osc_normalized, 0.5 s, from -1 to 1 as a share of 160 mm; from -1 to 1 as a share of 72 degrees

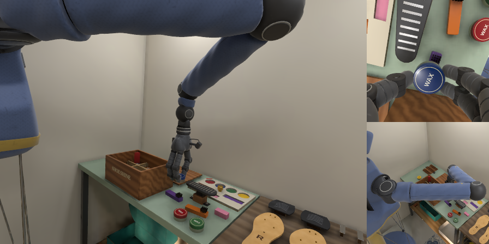R 610 -339 106, -1 1 -100, -100 -7 1, 41, tips 0 -32 177, 15 31 178, -15 31 178. Base. Camera -38 -796 421, 81 57 -11, 58 -81 7

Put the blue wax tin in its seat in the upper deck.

[0.762, -0.321, 0.007, 0.000, 0.004, -0.206, 0.66, 0.000, 0.000, 0.000, 0.000, 0.000, 0.000, 0.000, 0.000, 0.000, 0.000, 0.000, 0.000]
